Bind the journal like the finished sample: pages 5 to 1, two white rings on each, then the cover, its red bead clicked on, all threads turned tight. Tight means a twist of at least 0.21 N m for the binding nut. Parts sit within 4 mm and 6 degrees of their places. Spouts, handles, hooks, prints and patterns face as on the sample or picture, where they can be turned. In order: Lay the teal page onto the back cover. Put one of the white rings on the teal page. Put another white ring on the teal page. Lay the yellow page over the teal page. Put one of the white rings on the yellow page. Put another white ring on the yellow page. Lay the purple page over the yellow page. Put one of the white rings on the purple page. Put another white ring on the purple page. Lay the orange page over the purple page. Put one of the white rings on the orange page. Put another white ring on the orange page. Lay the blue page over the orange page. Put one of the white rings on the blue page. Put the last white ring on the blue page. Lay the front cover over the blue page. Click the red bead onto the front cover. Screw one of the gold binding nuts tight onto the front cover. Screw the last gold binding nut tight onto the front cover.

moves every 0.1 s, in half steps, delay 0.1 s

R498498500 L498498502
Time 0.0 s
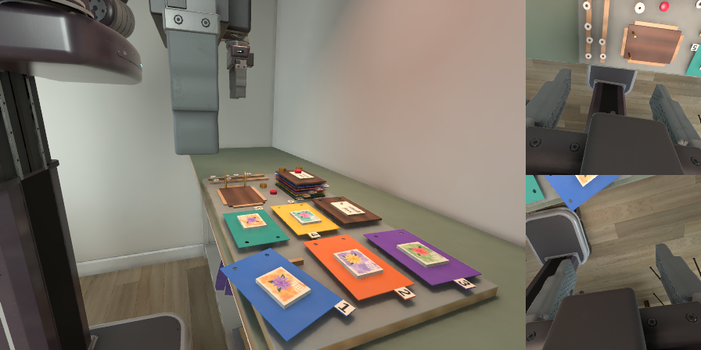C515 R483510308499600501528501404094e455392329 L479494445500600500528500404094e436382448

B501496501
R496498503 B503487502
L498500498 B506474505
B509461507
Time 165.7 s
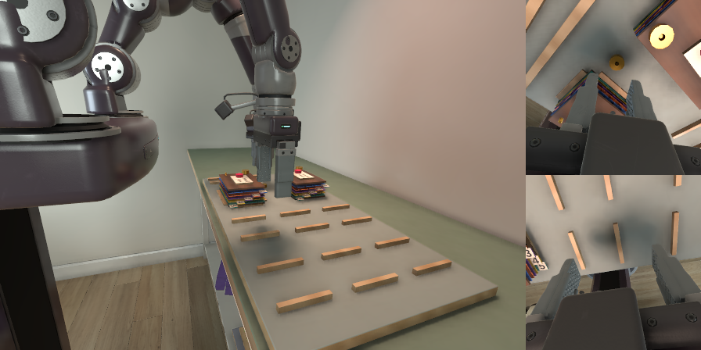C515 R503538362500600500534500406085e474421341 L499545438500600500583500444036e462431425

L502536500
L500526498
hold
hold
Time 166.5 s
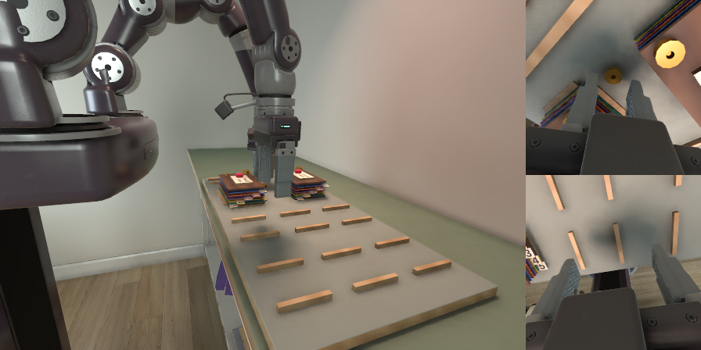C515 R503538362500600500534500406085e474421341 L500553438500600500585500447036e466437426

L500522498502474500500
L500520498502480500500
L500516498500488500500
L498516500
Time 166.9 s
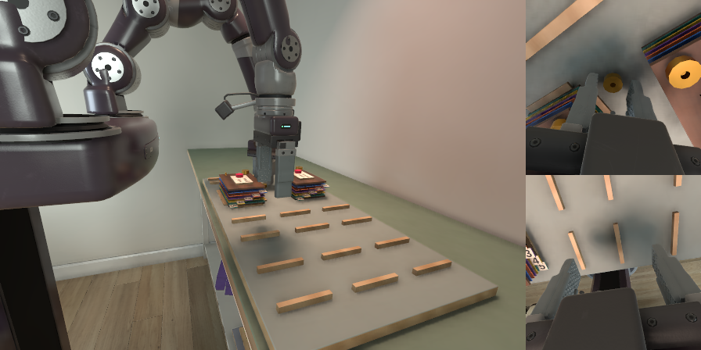C515 R503538363500600500534500406085e474421341 L501558438500600500592500462036e468441427

L498514500
hold
hold
L498498498500500498464
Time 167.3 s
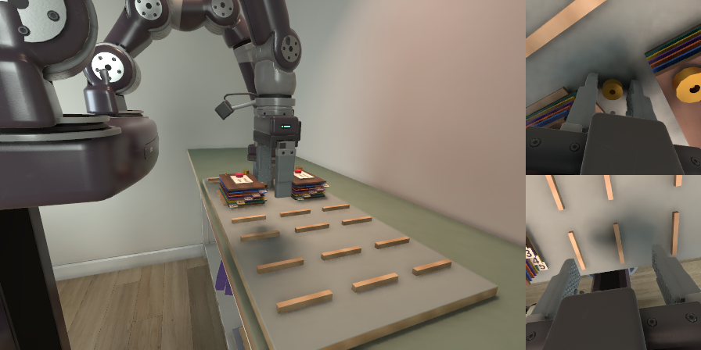C515 R503538363500600500534500406085e474421341 L501561438500600500593500464036e469443427

hold
hold
hold
L500496500
L500482500
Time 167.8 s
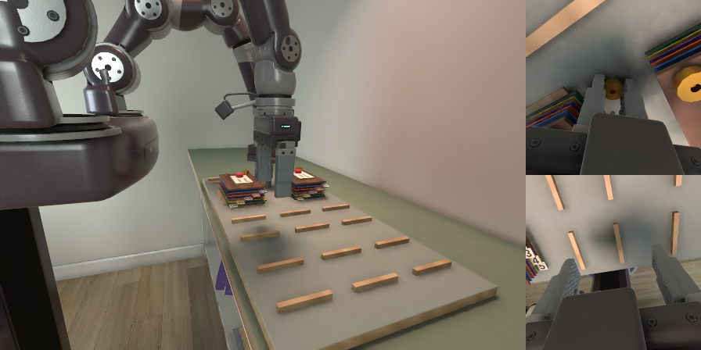C515 R503538363500600500534500406085e474421341 L500561438500600500593500464022e469443427

L498462500
L498432498
L496412498
L479414492500496502500
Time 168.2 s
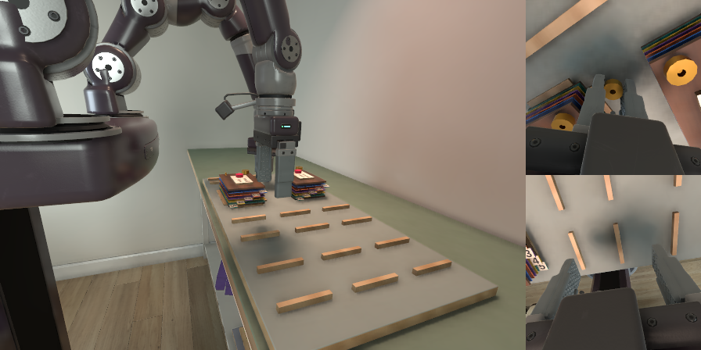C515 R503538363500600500534500406085e474421341 L501553438501600500593499464022e466437426

L460428486500492502500
L435456478500484502500
L413480471500478502500
L402492468500476500500
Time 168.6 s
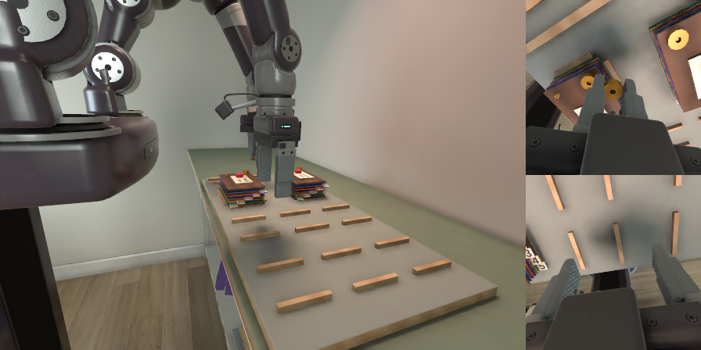C515 R503538362500600500534500406085e474421341 L493539436501600500595499470022e455425422

L404496470500476500500
L427502477498482502500
L456506484498488502500
L479504492
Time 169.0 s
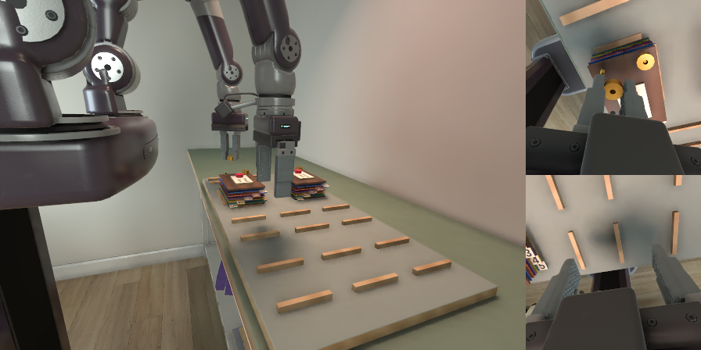C515 R503538362500600500534500406085e474421341 L474538430501600500599499485022e444419419

hold
hold
hold
L498510500
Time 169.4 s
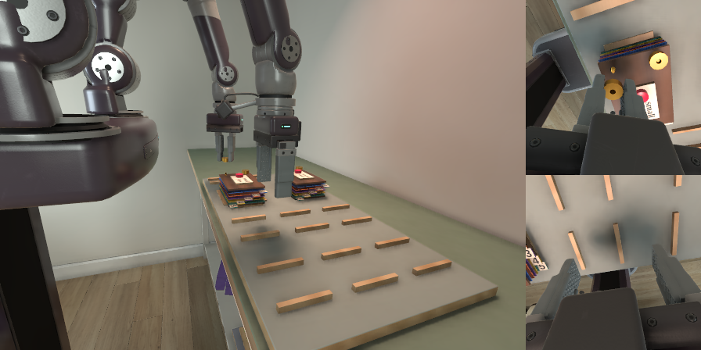C515 R503538363500600500534500406085e474421341 L472539429500600500599500488022e444419419

L498522500
L498530500
L498532500
L498526500
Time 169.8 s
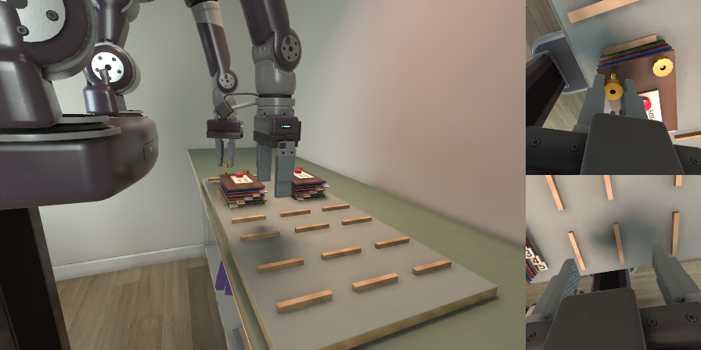C515 R503538363500600500534500406085e474421341 L472543429500600500599500488022e447422420

L498516500
L498510498
L498508498
hold
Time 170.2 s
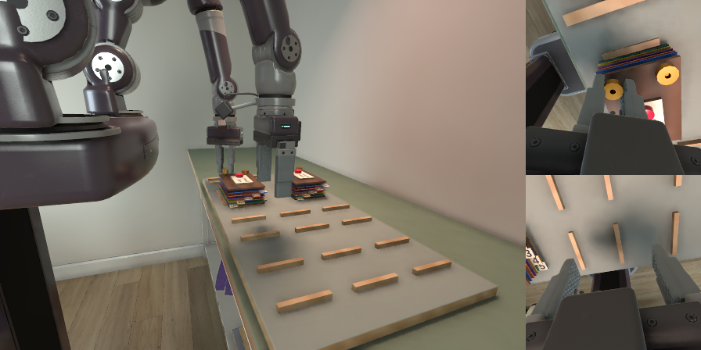C515 R503538363500600500534500406085e474421341 L472548429500600500599500488022e450425422

hold
L500502500500542500500
L500502500500584500500
L498502500500600500500
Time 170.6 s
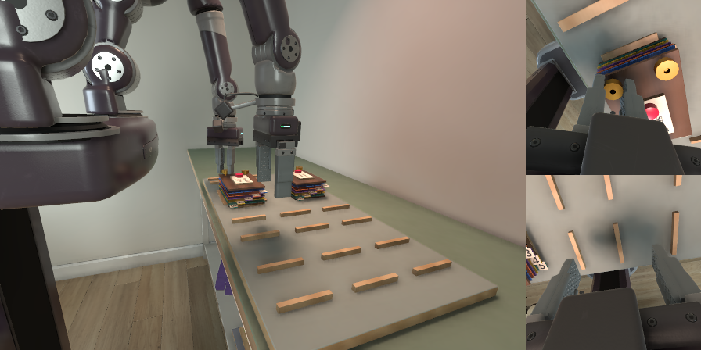C515 R503538362500600500534500406085e474421341 L472548429500600500595500468022e451425422

L498502500500602500500
L498502500500602500500
L498502500500602500500
L498502500500604500500
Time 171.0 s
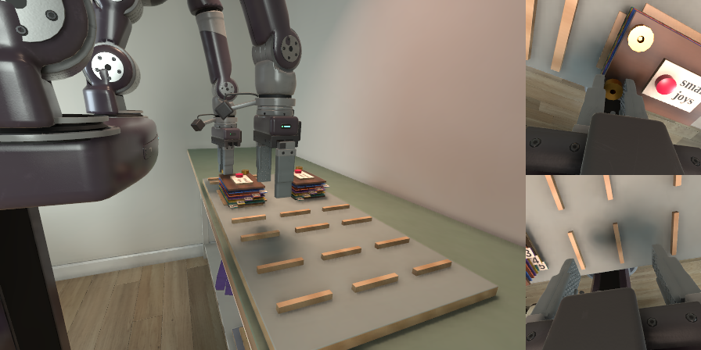C515 R503538362500600500534500406085e474421341 L472548429500600500548500412022e451425422

L498502500500604500500
L498502500500602500500
L498502500500602500500
L498502500500602500500
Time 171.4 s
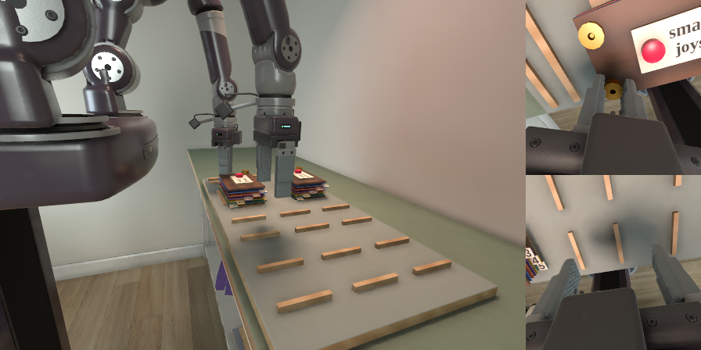C515 R503538362500600500534500406085e474421341 L472548429500600500484500401022e451425422

L498502500500602500500
L498502500500604500500
L498502502500604500500
L498502502500602500500
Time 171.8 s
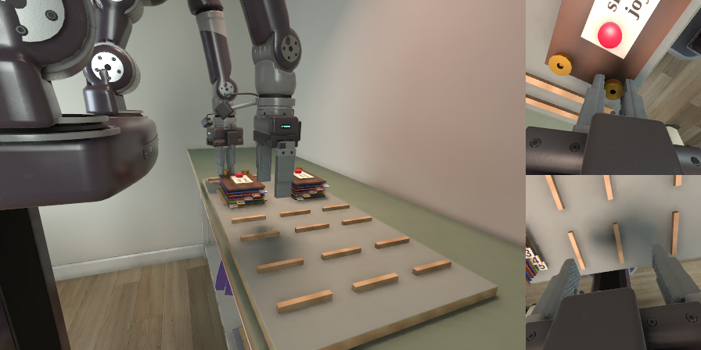C515 R503538362500600500534500406085e474421341 L472548429500600500415500447022e451425422

L498502502500602500500
L500502502500602500500
L500502502500602500500
L500502502500604500500
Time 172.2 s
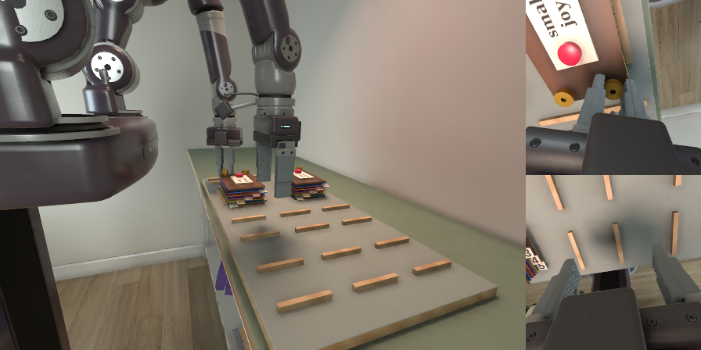C515 R503538362500600500534500406085e474421341 L472548429500600500402500519022e451425422

L500502500500596500500
L500502500500560500500
L500502500500524502500
hold
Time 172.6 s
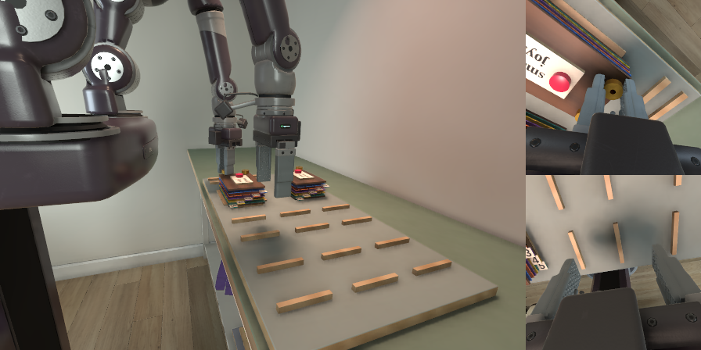C515 R503538362500600500534500406085e474421341 L472548429501600500426500567022e451425422

hold
L500502500500500500511
hold
hold
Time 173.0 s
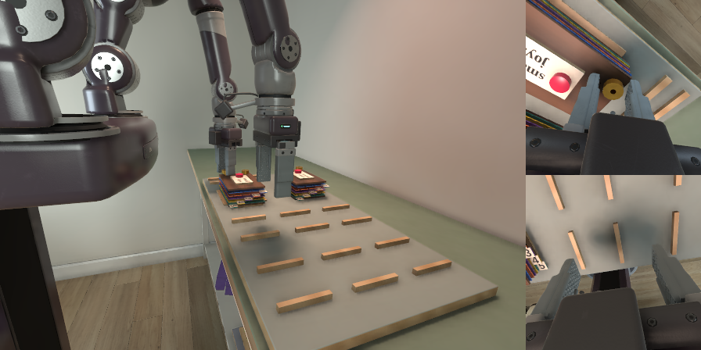C515 R503538362500600500534500406085e474421341 L472548429501600500427501568033e451425422

L498498500500500502500
L496498500500492502500
L498498498500456500500
L498498498500416500500
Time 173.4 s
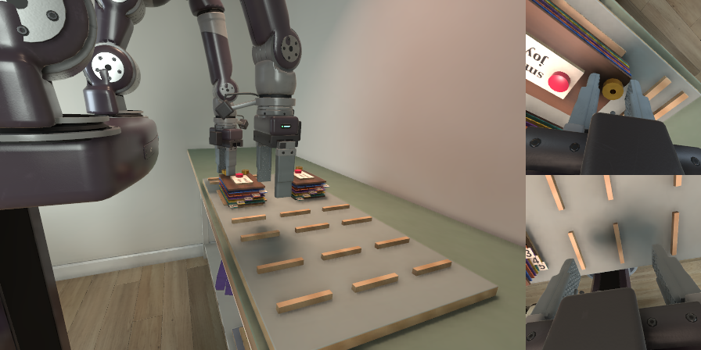C515 R503538363500600500534500406085e474421341 L472549430500600500423500563033e452425422

L498498498500396500500
L498498500500392500500
L498498500502392500500
L498498498502392500500
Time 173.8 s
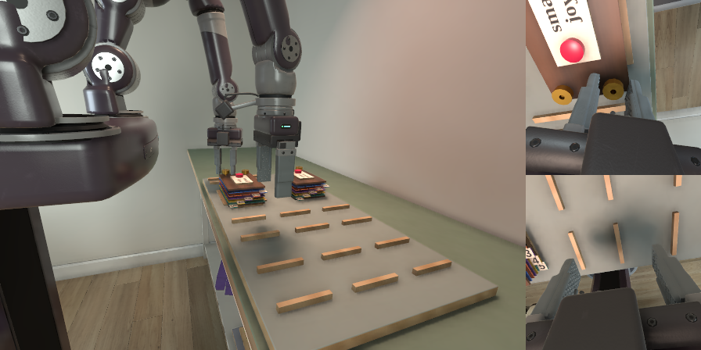C515 R503538363500600500534500406085e474421341 L472548430500600500400500503033e451425422

L498498498500392500500
L498498498500392500500
L500498500500390500500
L500498498500390500500
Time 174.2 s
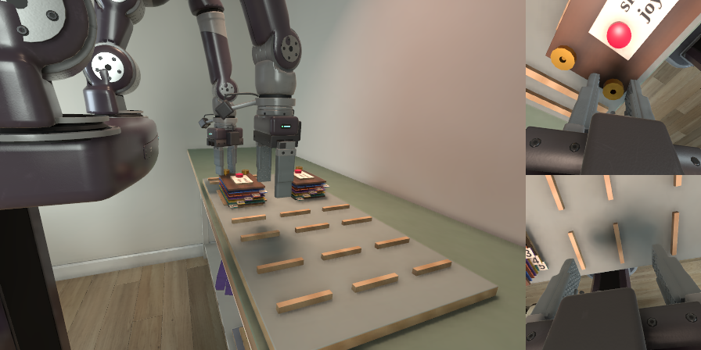C515 R503538363500600500534500406085e474421341 L472548429500600500429500430033e451425422

L498498498500392500500
L498498498500392500500
L498498500500392500500
L498500500500392500500
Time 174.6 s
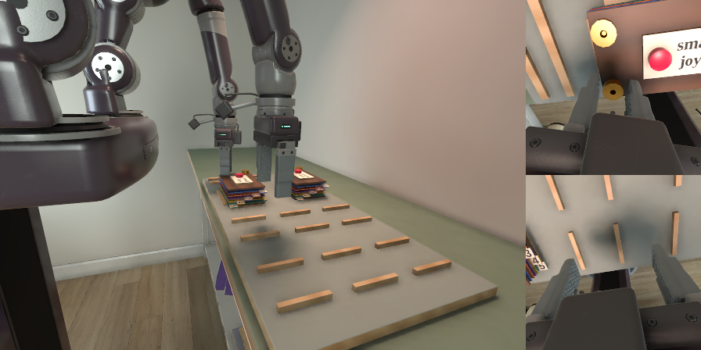C515 R503538363500600500534500406085e474421341 L472548429500600500512500401033e451425422

L498500498500392500500
L498498498500392500500
L498498498502392500500
L498498498502392500500
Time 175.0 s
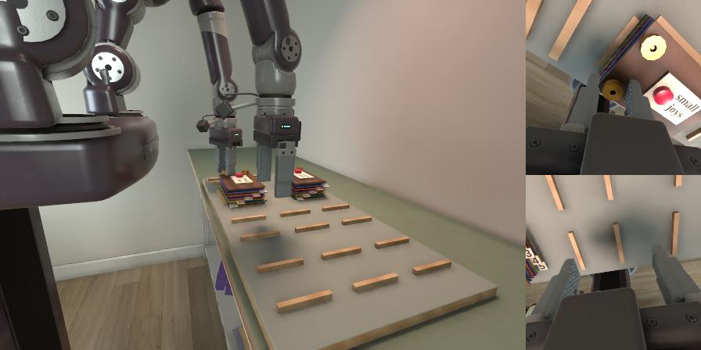C515 R503538363500600500534500406085e474421341 L472548430500600500580500440033e452425422

L498498498500392500500
L498498498500392500500
L498498500500392500500
L500498500500392500500
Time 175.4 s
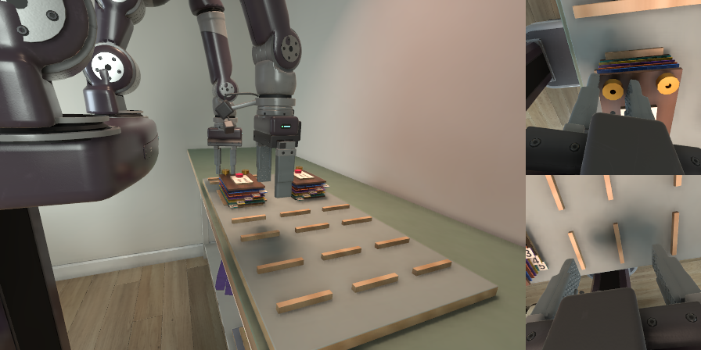C515 R503538363500600500534500406085e474421341 L472548429500600500599500516033e452425422

L500498498500392500500
L498498498502392500500
L498498498502392500500
L498498498502400498500
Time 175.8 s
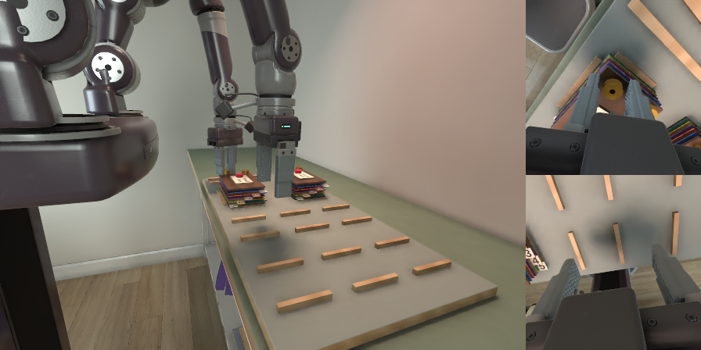C515 R503538363500600500534500406085e474421341 L472548429500600500557500582033e452425422

L498498500500436498500
hold
hold
hold
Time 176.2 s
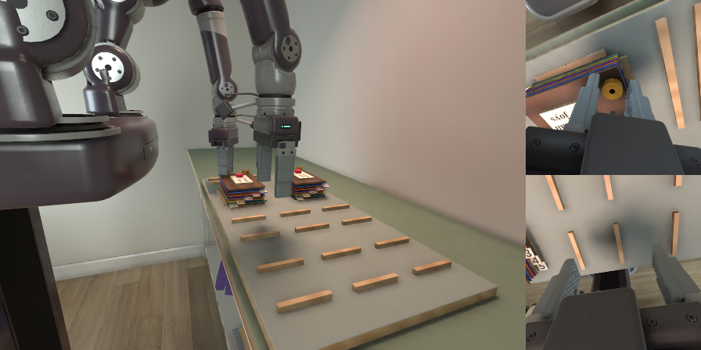C515 R503538363500600500534500406085e474421341 L472548430500600500521500598033e451425422

L498498498500500500467
hold
hold
hold
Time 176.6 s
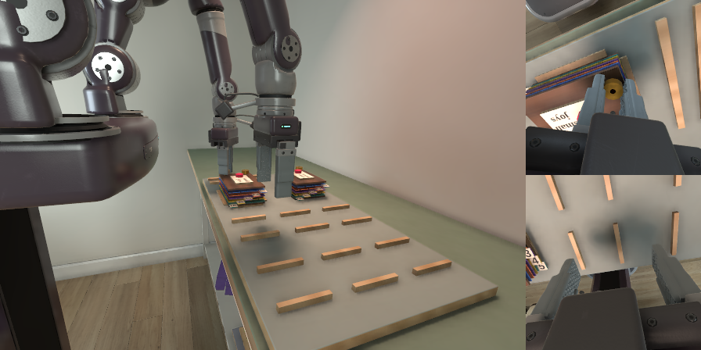C515 R503538362500600500534500406085e474421341 L472548429500600500521500598022e451425422

L498498498500524500500
L498498498500568500500
L498498500500598500500
L498498500500608500500
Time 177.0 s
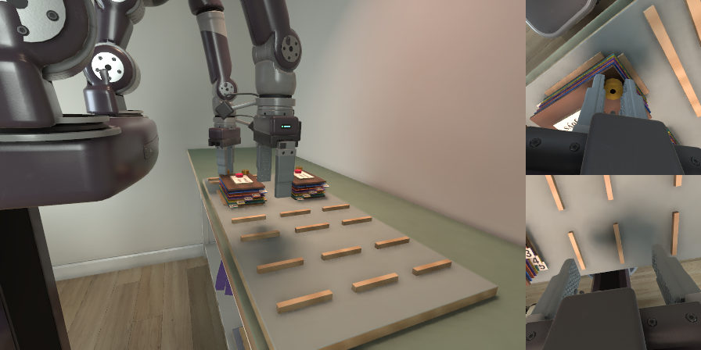C515 R503538363500600500534500406085e474421341 L472548429500600500552500586022e451425422

L498498500500608500500
L498498500500608500500
L498498500500610500500
L498498500500610500500
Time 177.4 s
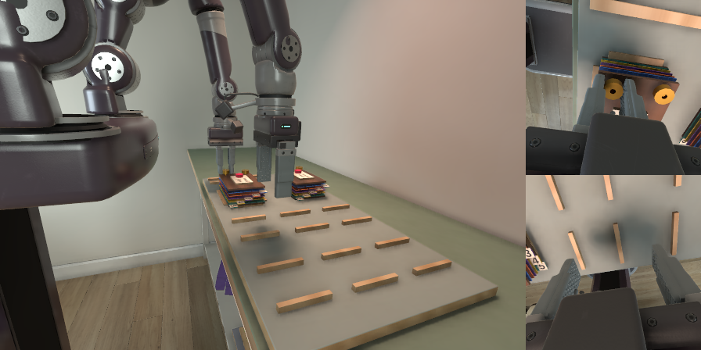C515 R503538362500600500534500406085e474421341 L472548429500600500598499522022e451425422

L498498500500610500500
L498498500500608502500
L498498500500608502500
L498498500500610500500
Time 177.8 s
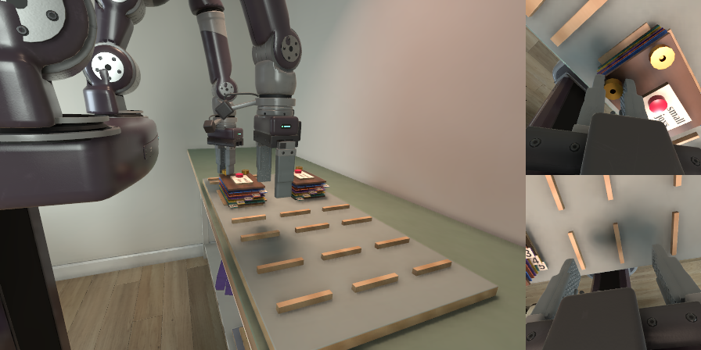C515 R503538362500600500534500406085e474421341 L472548429500600500583500444022e451425422

L498500500500610500500
L498500500500608500500
L498498500500608500500
L498498500500608502500
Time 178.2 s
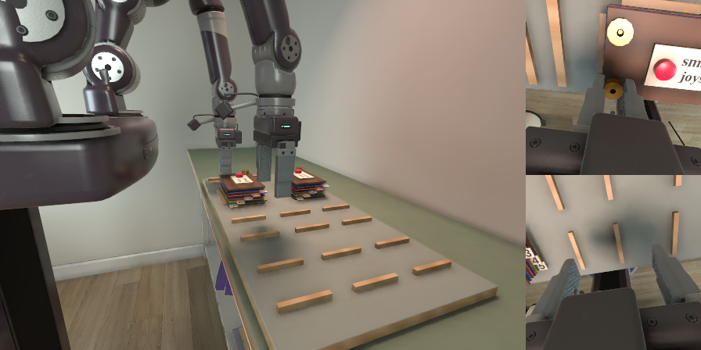C515 R503538362500600500534500406085e474421341 L472548429501600500517500401022e452425422

L498498500500610500500
L498500500500610500500
L498500498500610500500
L498498498500610500500
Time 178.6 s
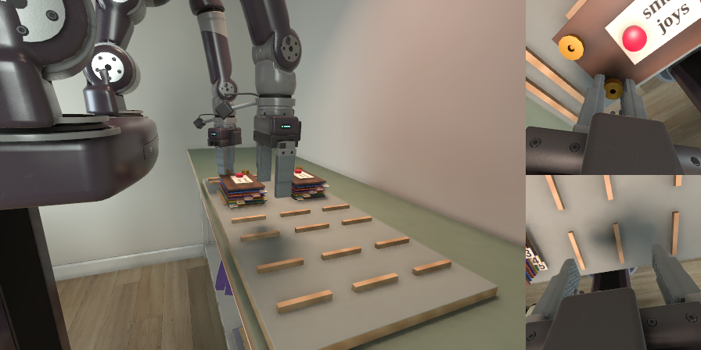C515 R503538362500600500534500406085e474421341 L472548429500600500440500420022e452425422

L498498500500608500500
L498498500500608500500
L498498498500608500500
L498498498500610500500
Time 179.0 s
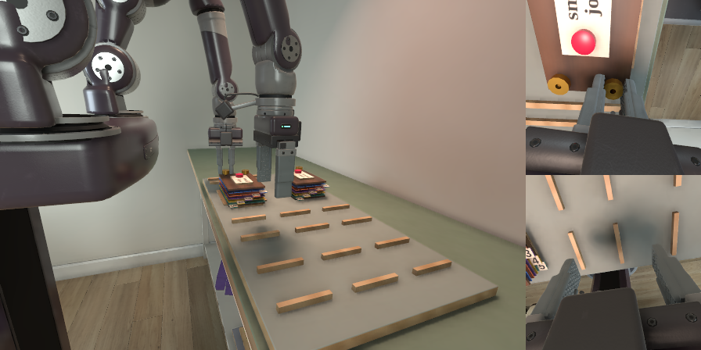C515 R503538362500600500534500406085e474421341 L472548429500600500401500488022e452425422

L498498500500610500500
L498498500500608500500
L498498500500584500500
L498498500500542500500
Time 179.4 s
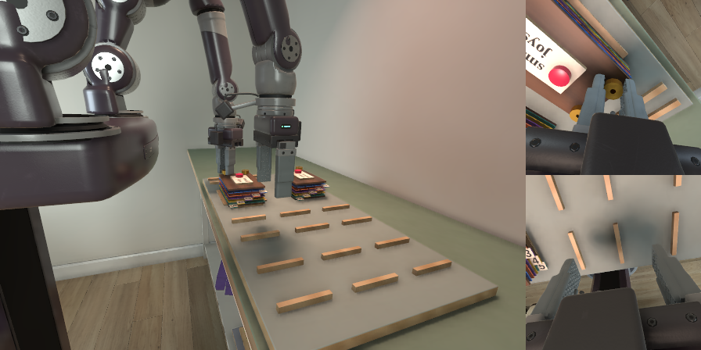C515 R503538362500600500534500406085e474421341 L472548429500600500422500563022e452425422

hold
hold
L498498498500500500511
hold
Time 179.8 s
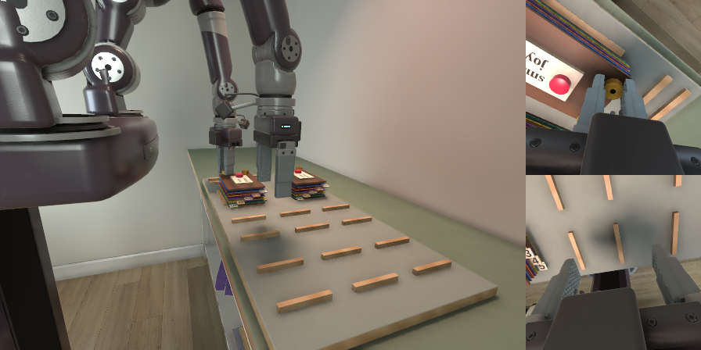C515 R503538362500600500534500406085e474421341 L472548429500600500429500570023e452425422

hold
hold
L500500500500492500500
L500500500500456500500
L498498500500416500500
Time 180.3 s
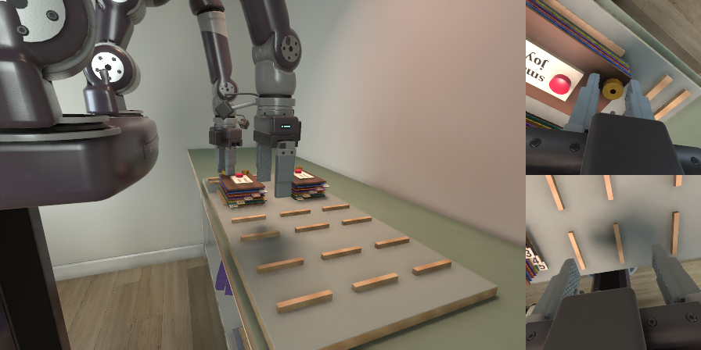C515 R503538363500600500534500406085e474421341 L472548429500600500428500569033e452425422

L498498498502396500500
L498498498502392500500
L498498498500392500500
L498498500500392500500
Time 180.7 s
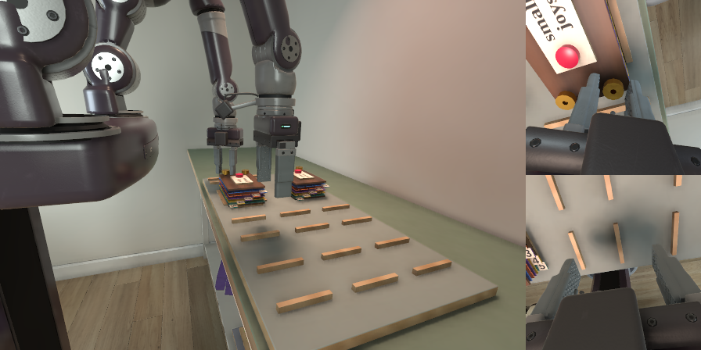C515 R503538363500600500534500406085e474421341 L472548429500600500400500506033e452425422

L498498500500392500500
L498498498500392500500
L498498498500392500500
L498500498500392500500
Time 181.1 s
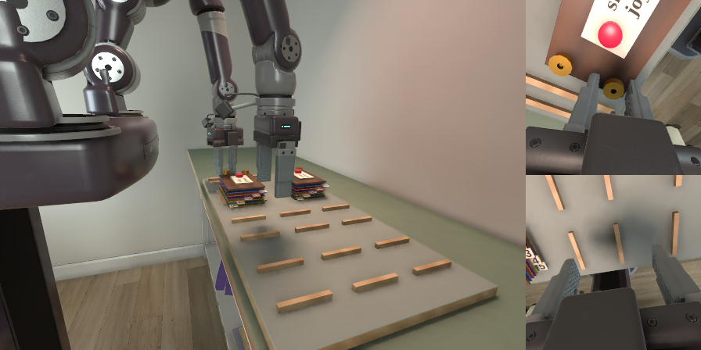C515 R503538363500600500534500406085e474421341 L472548429500600500426500432033e452425422

L498500498500390500500
L498498498500392500500
L500498500500392500500
L500498500500392500500
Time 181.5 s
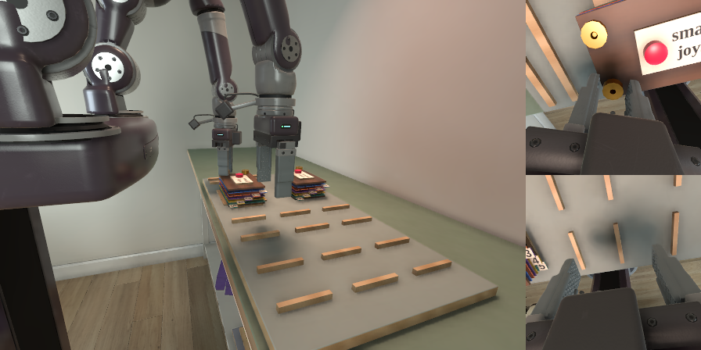C515 R503538363500600500534500406085e474421341 L472548429500600500498500400033e452425422

L498498498500392500500
L498498498500392500500
L498498498500392500500
L498498500500392500500
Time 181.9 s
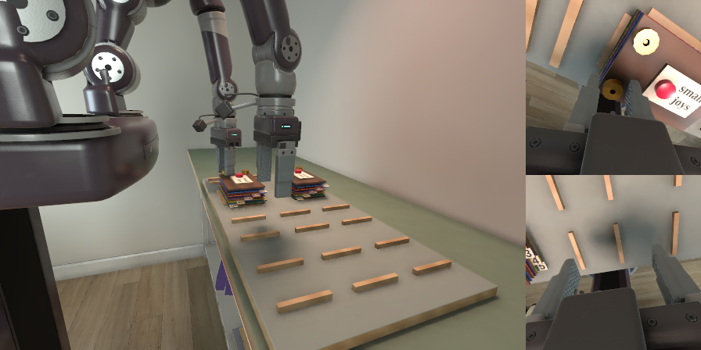C515 R503538363500600500534500406085e474421341 L472548429500600500563500422033e452425422

L498498500500392500500
L498498498500392500500
L498498498502392500500
L498498498502392500500
